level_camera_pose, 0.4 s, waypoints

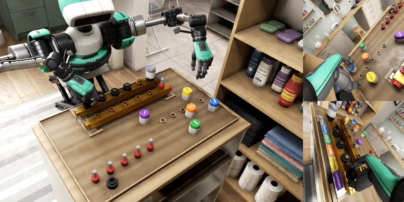R -226 766 851, 1 100 0, 98 -1 -17, 34, tips 14 23 124, 24 71 126, 6 73 126, -10 42 56, -22 41 51. L 246 684 991, -1 100 0, -30 0 95, 47, tips 15 -16 124, 24 -78 125, 6 -78 125, -10 -40 66, -21 -39 59. Base. Camera 1707, 4 66 75, 100 -6 0
R444692463501600500598499483034t500500500i500500500m500500500r500500500l500500500 L562671498499600500470500595047t500500500i500500500m500500500r500500500l500500500 B500500500

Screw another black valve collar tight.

R443692463500600500598500483044t500494500i499507500m500507500r500499502l501499501 L561671498499600500470500595048m500499500 B500499500
